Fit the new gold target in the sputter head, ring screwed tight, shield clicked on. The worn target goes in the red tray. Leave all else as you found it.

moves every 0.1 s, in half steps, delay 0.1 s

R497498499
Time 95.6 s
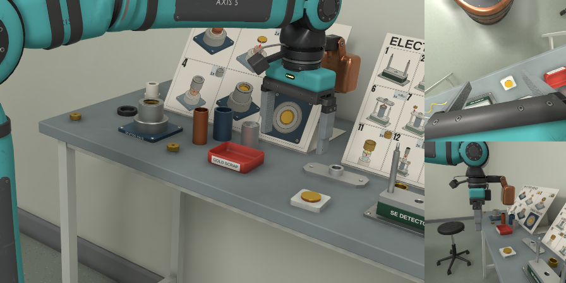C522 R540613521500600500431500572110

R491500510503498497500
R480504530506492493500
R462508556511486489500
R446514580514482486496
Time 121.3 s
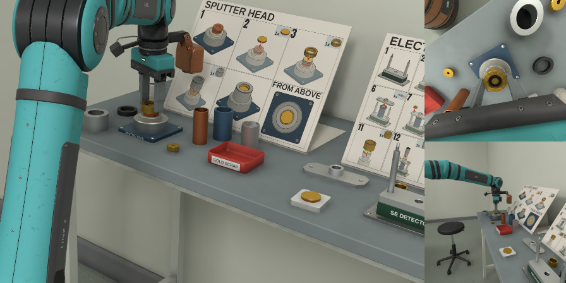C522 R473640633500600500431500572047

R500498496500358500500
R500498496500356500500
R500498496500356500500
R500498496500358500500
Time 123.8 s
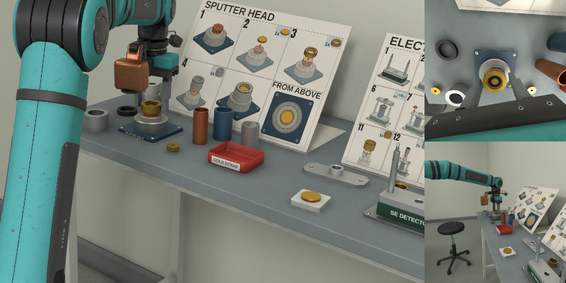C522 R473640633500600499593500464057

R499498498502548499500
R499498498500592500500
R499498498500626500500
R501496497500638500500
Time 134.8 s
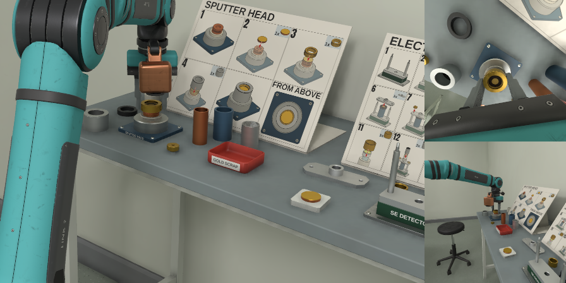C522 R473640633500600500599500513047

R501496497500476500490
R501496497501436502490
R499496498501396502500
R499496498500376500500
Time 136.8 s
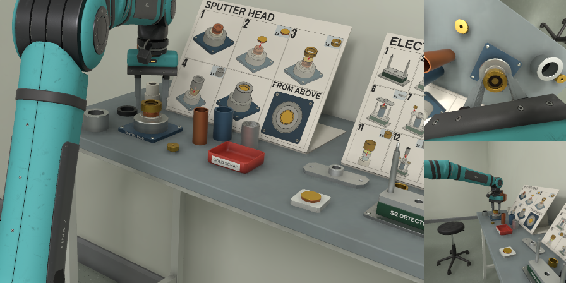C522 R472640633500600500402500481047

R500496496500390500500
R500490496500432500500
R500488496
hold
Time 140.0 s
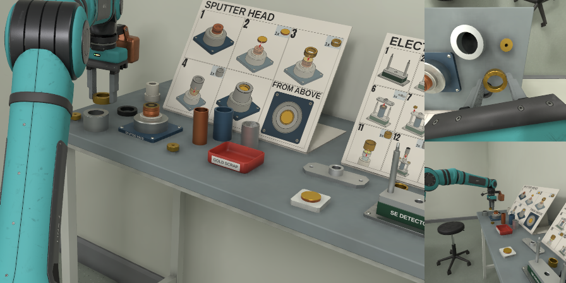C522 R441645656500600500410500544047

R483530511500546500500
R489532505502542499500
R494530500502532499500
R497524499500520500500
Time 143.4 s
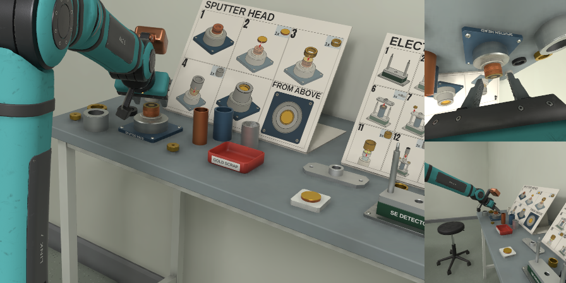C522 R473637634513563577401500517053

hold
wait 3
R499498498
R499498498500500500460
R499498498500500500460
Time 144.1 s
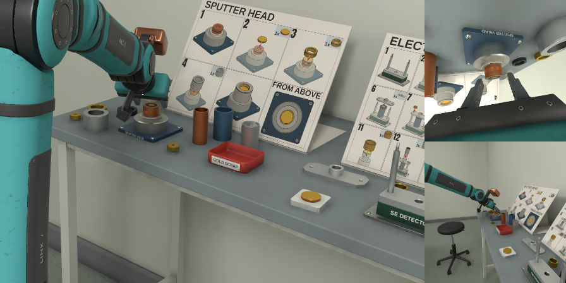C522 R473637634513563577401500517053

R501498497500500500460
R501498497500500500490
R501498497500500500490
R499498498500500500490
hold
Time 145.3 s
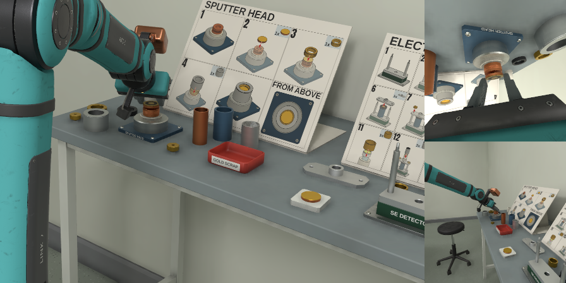C522 R473636634513563577401500517037

R541446464500508500500
R571456441500512500500
R596470422500516500500
R607482413500520500500
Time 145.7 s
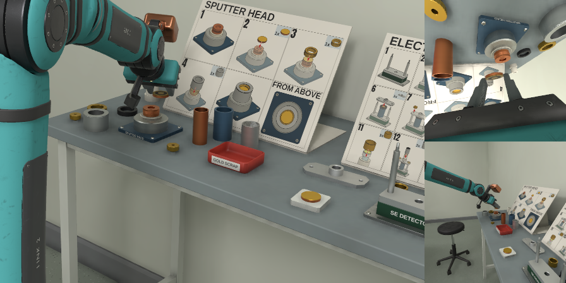C522 R481628628516563576402500521037

R612490409499520498500
R614494408499522498500
R616494408499522498500
R614496408500522500500
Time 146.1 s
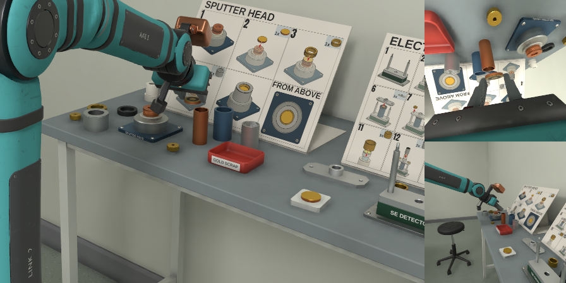C522 R499626613525563574405500532037

R612504409500522500500
R605520414499522498500
R582550432499518498500
R553574455499512498500
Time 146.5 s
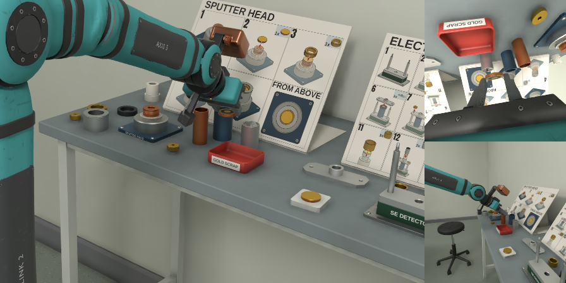C522 R518628599533563570410500543037

R525576477
R509560490
R502532495
R501514497
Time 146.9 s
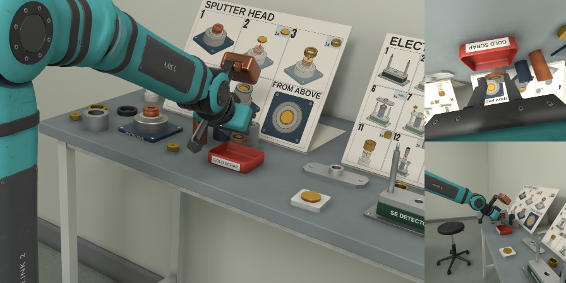C522 R522640595536563569412500547037

hold
hold
hold
R497512499
R497526499
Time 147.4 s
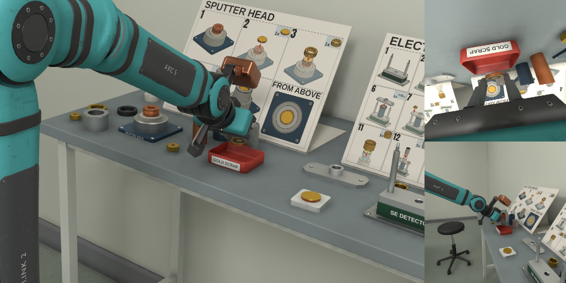C522 R523641595536563569412500547037

R497538499
R499538498
R499530498
R499520498
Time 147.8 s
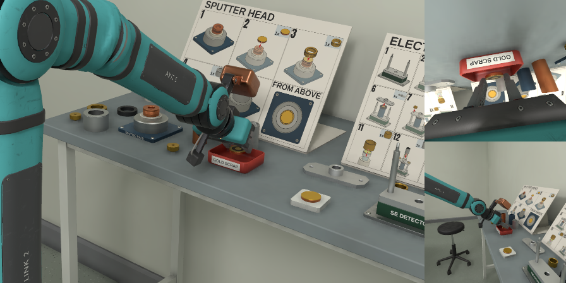C522 R522647595536563569412500547037

R499510498
hold
hold
hold
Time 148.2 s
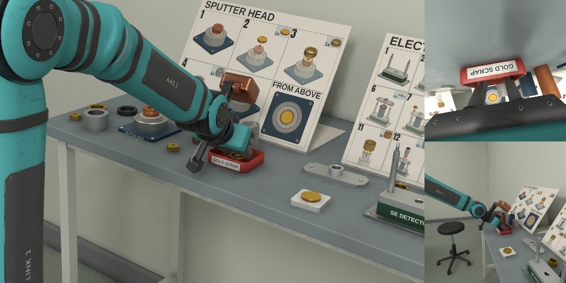C522 R523650595536563569412500547037

R499498498500500500510
R499498498500500500505
hold
hold
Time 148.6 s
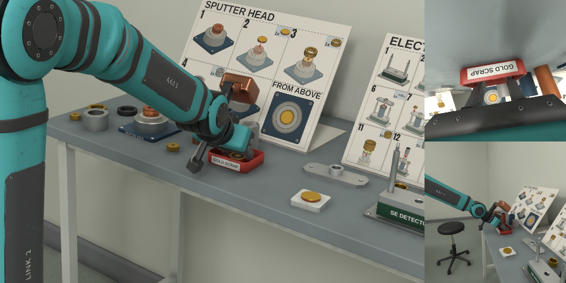C522 R523650595536563569412500547042

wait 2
R501476493
R505454485498502501503
R519440458497506503500
R536444429497512503504
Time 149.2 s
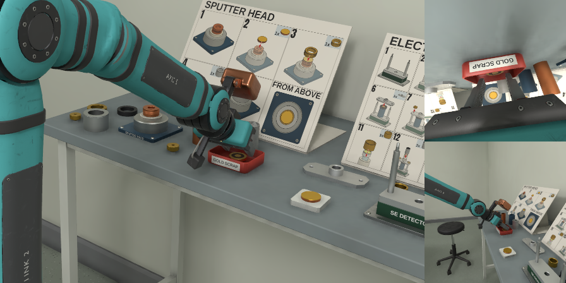C522 R523646594537564568412501547045

R551462403497516503500
R560480387496520502504
R564492381494520502500
R565498379494522502503
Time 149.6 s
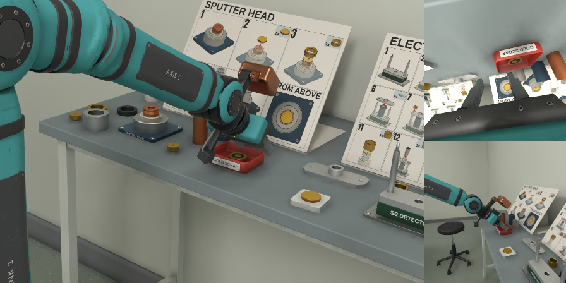C522 R531640578541565563416500555053

R566500376494522502500
R564500377496524502503
R560500383494522502500
R555500396496522502500
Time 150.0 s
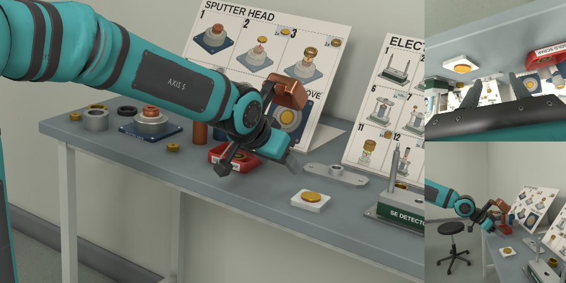C522 R542640558548568556424500565059

R545500419496516502500
R530500442498512501500
R517500467
R507498484498504501500
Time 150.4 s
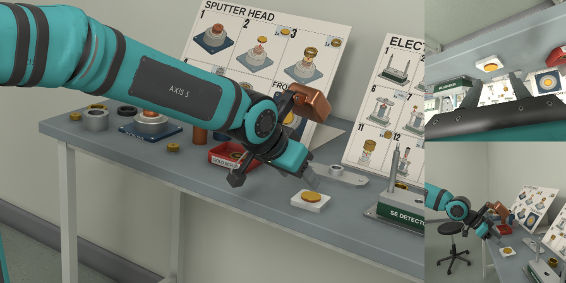C522 R549640545551569551430500571059

hold
hold
hold
hold
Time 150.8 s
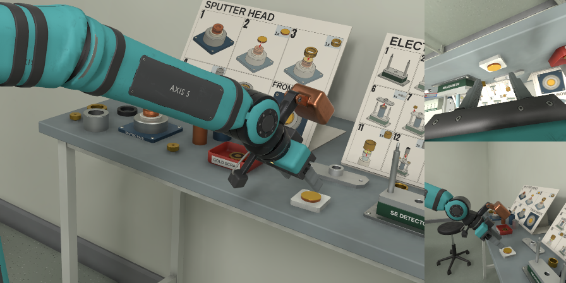C522 R550640544552570550431500572059

hold
hold
hold
R498500501
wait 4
R510510509505500496497
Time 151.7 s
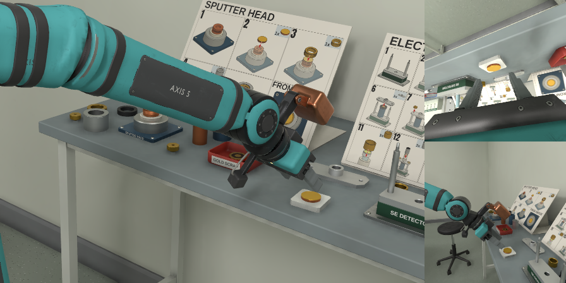C522 R550641544552570550431500572059

R521524520508500493500
R528538527509500490496
R528538527509500490500
R522534521
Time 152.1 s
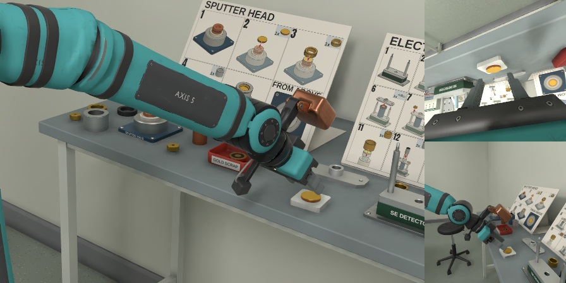C522 R553644547554566552431500572052

R514526514505500496500
hold
hold
R499498498
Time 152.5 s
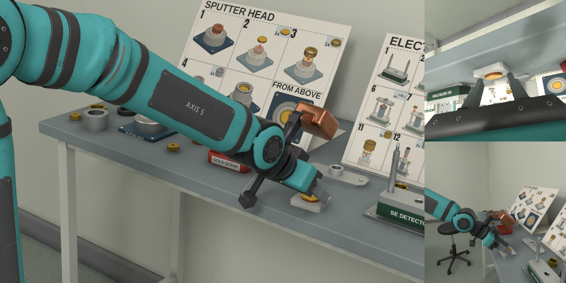C522 R556650550556563554431500572052

hold
hold
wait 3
R498496496500500500460
R498496496500500500460
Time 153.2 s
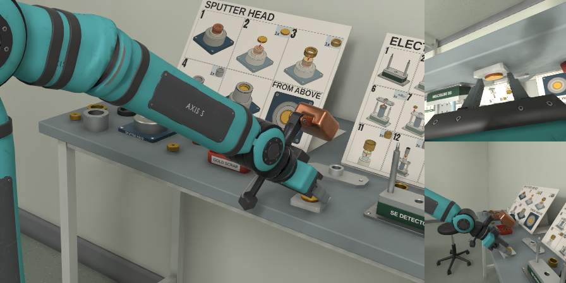C522 R556650550556563554431500572052

R499496498500500500461
hold
hold
hold
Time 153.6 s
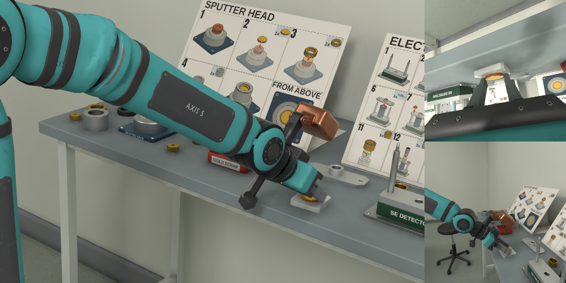C522 R556650550556563554431500572037

hold
R499488498
R497478499
R496460500
R491448506500498500500
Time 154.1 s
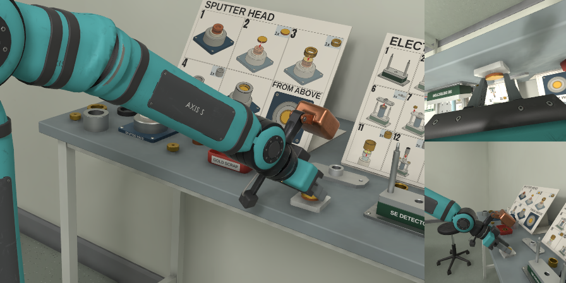C522 R556648550556563554431500572037

R473436524500494500500
R452434547500488500500
R429446570502482499500
R414462587502478499500
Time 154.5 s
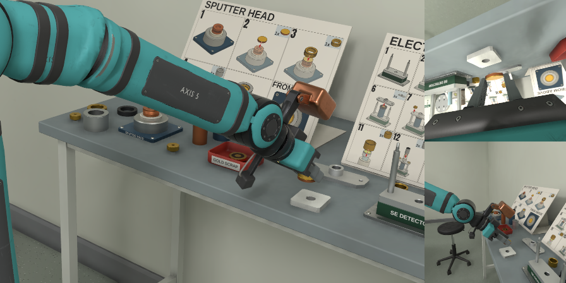C522 R553639553554563555429500570037

R405476595502476499500
R402482598500474500500
R400482599500474500500
R400482599500476500500
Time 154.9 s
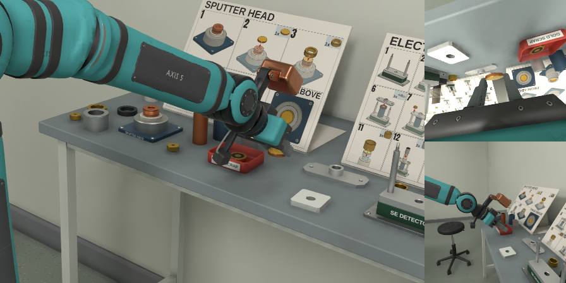C522 R538634568547563562421501561037

R399482597501476502500
R399484597503476501500
R399482597503476501500
R399484597501476502500
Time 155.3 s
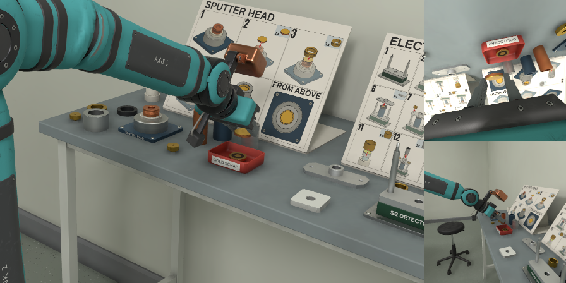C522 R522631585539563567413501549037

R400482599500478500500
R400484599500478500500
R402482598502478499500
R401482596503480501500
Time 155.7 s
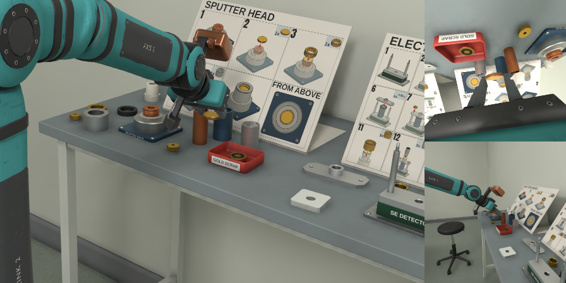C522 R506629602530563572407501538037

R400482595501480502500
R400482595501480502500
R400486595501480502500
R404492593503482501500
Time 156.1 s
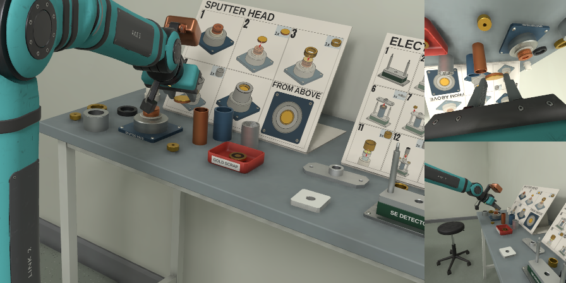C522 R489626618521563574404501527037

R418516581502486499500
R436540561502488499500
R460550536
R481544516501496502500
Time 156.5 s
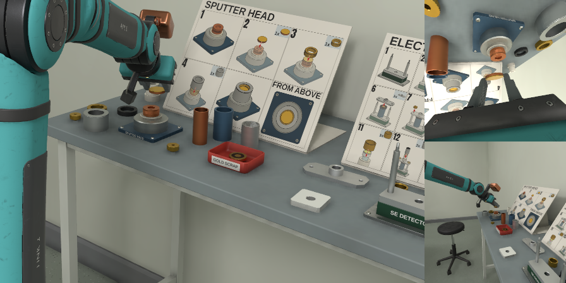C522 R475628632515563576402501518037

R494526502
R499510498
hold
hold
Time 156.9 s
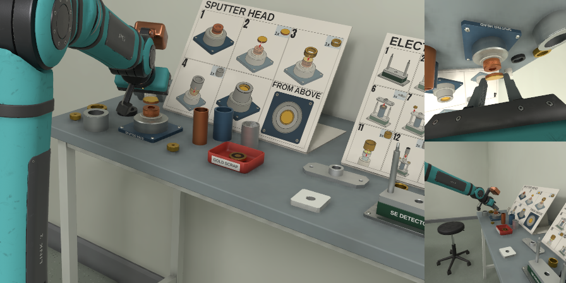C522 R473634634513563577401500517037

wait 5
R501496497
hold
hold
hold
R500504496
R500514496
R500518496
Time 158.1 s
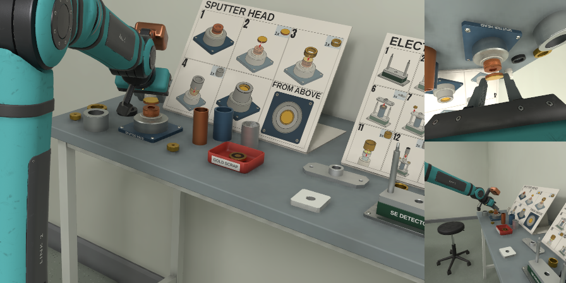C522 R473635634513563577401500517037

R501518497
hold
hold
hold
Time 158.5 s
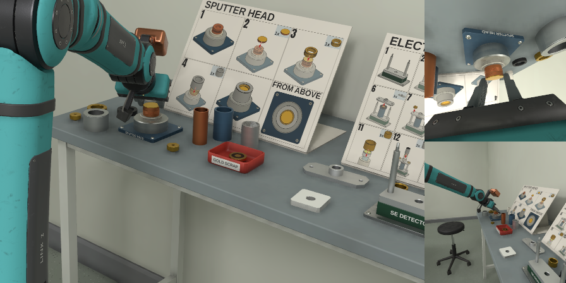C522 R473638634513563577401500517037

R499500498500500500513
hold
hold
hold
R500496496
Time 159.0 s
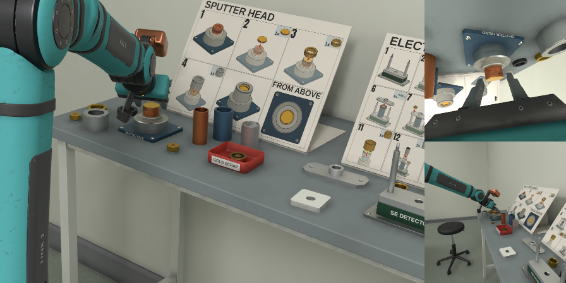C522 R473638634513563577401500517050

hold
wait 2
R497480499492506507500
R493464499484510515500
R486456503476514521500
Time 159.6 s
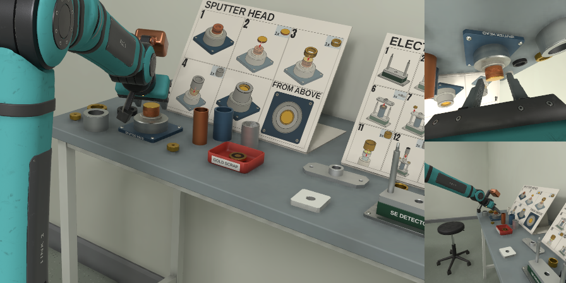C522 R473638634513564576402499517050

R478462509471516525504
R466476518467518526500
R455490527467518524503
R445506535466518522500
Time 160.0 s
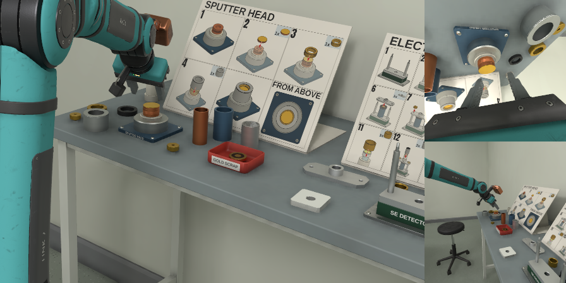C522 R470632636510576564404490527054

R439516540466518522503
R436520543465518521500
R434522544464520519500
R434520544465520514500
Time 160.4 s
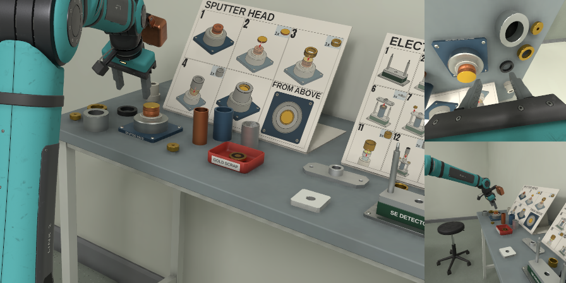C522 R460634643505588547410484540060

R434522544465522514505
R436520543464522512500
R435520542463524511503
R437520541462524507500
